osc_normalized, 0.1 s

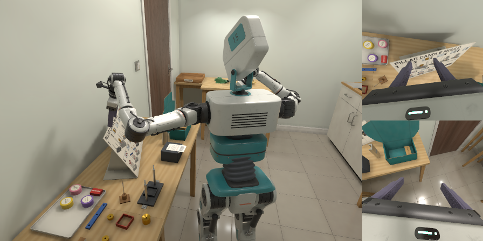R 513 -111 293, 40 40 -82, 71 -71 0, 128. L 196 658 318, 28 26 -92, 96 -15 25, 73. Base. Camera -926 415 810, 90 -11 -42, -12 -99 -1

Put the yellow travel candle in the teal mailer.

[0.000, 0.000, 0.000, 0.000, 0.000, 0.000, -1.00, -0.114, 0.127, -0.064, 0.006, 0.049, 0.049, -0.18, 0.000, 0.000, 0.000]
